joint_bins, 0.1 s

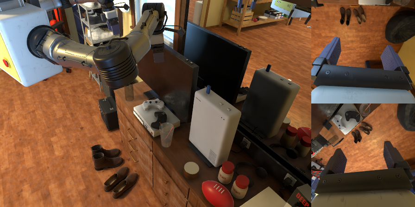R joints 37 102 -25 123 102 -86 -105, 353 -477 1258, 18 2 -98, -72 -68 -15, 86. L joints 93 10 -80 98 92 -91 -119, 462 -74 1226, 5 -15 -99, -46 -88 11, 94. Torso joints 699. Base. Camera -338 -1047 1697, 60 51 -62, 65 -76 0

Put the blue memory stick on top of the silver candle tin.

125 127 124 126 120 136 154 146 128 128 128 128 128 128 128 255 128 128 128 128
